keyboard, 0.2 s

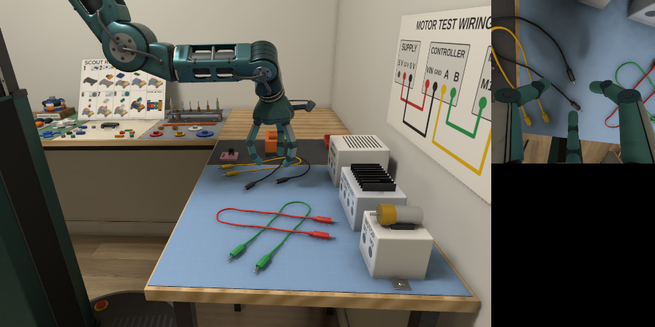R 63 290 723, 3 100 -4, -36 -2 -93, 68, tips 0 -49 153, 34 19 153, -34 19 153. Base. Camera 364, -1 39 92, 100 3 0

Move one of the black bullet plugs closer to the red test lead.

> d1 f5 w6 i1 e6 j1 x22 thumb 0 9 0 index -6 -4 0 middle 6 -4 0
